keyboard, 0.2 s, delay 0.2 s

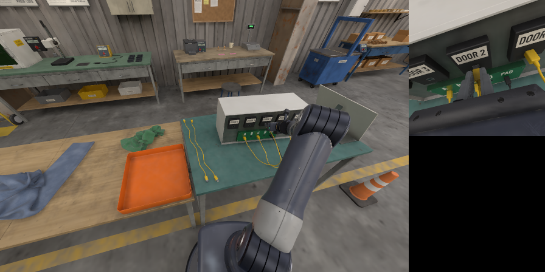R 412 570 675, -10 59 80, 99 -1 13, 15. Base. Head 0 45. Camera 760, 0 70 71, 100 0 0

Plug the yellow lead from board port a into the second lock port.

> w4 x14
